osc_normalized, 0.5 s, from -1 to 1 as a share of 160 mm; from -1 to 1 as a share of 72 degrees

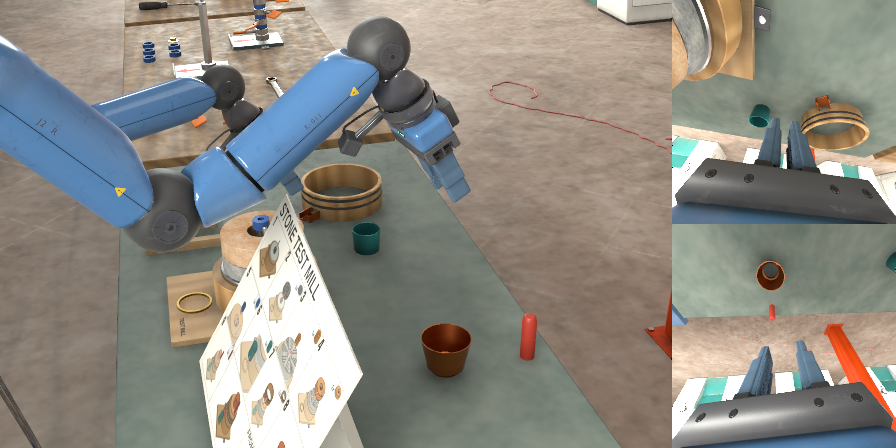R 678 -321 297, 44 -8 -89, 17 99 0, 35. L 679 116 128, 46 -16 -88, 32 95 0, 14. Base. Camera -2 -1134 805, 46 75 -47, 84 -54 -4

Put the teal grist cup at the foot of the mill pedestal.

[0.000, 0.000, 0.000, 0.000, 0.000, 0.000, 0.26, 0.000, 0.000, 0.000, 0.000, 0.000, 0.000, 0.71, 0.336, -0.035, -0.067]
